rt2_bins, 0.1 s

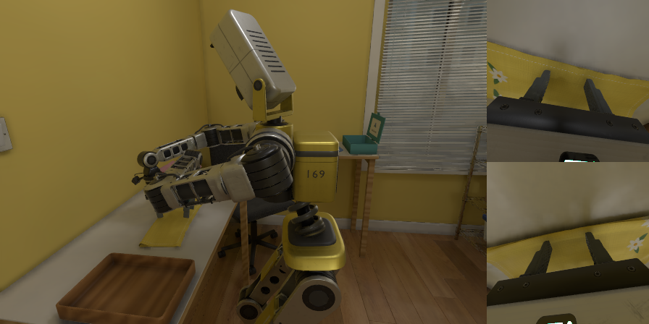R 473 -146 832, -16 0 -99, 5 -100 0, 61. L 371 -153 833, 15 1 -99, -5 100 0, 61. Base. Camera 16 755 1302, 14 -95 -29, -99 -14 -4

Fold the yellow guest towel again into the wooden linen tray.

0 127 128 126 128 128 128 113 128 128 125 128 128 128 113 128 128 128
